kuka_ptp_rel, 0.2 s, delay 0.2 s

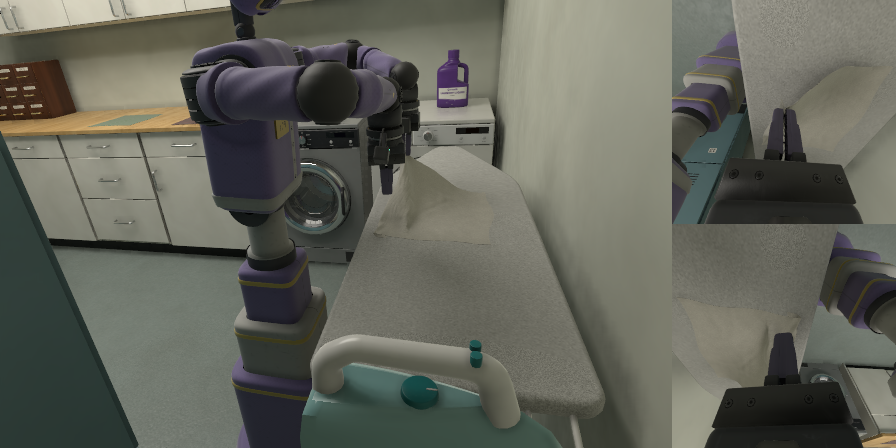R joints 96 27 -101 114 88 -80 -16, 300 -33 1008, 0 0 -100, -98 -22 0, 0. L joints 100 69 -106 119 87 -80 -41, 307 226 1008, 0 0 -100, 100 -2 0, 2. Torso joints 440. Camera 430 -799 1307, -27 86 -43, 96 26 -9

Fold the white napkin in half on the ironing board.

R: PTP_REL {A1 -1.35, A2 -1.14, A3 -0.77, A4 -0.01, A5 -1.63, A6 0.75, A7 3.40}
R: GRIP(15.0)
L: GRIP(5.4)
